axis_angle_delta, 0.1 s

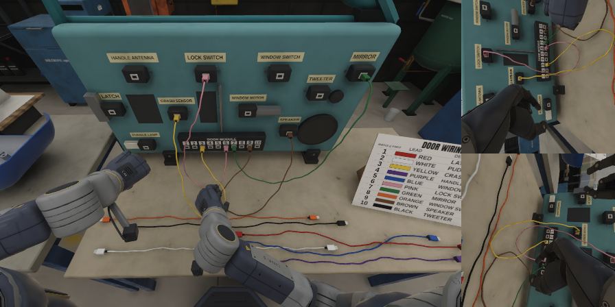R 393 33 172, 56 -44 -70, 61 79 -2, 14, tips 15 26 124, 15 67 126, 6 44 74, -10 40 66, -21 39 59. L 413 281 280, 42 55 -72, -79 61 0, 14, tips 15 -26 124, 15 -67 126, 6 -44 74, -10 -40 66, -22 -39 59. Base. Head 0 48. Camera 111 2 711, 67 0 -74, 0 -100 0

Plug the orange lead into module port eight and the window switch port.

right position: -0.4 -4.7 -0.9; rotation: -0.01 0.01 -1.00 8.5; thumb: 0.0 0.0 0.0; index: 0.0 0.0 0.0; middle: 0.0 0.0 0.0; ring: 0.0 0.0 0.0; little: 0.0 0.0 0.0
left position: -0.6 3.2 -2.8; rotation: 0.05 0.01 1.00 9.0; thumb: 0.0 0.1 0.0; index: 0.0 0.0 0.0; middle: 0.0 0.0 0.0; ring: 0.0 0.0 0.0; little: 0.0 0.0 0.0
head: 0.2 -0.1
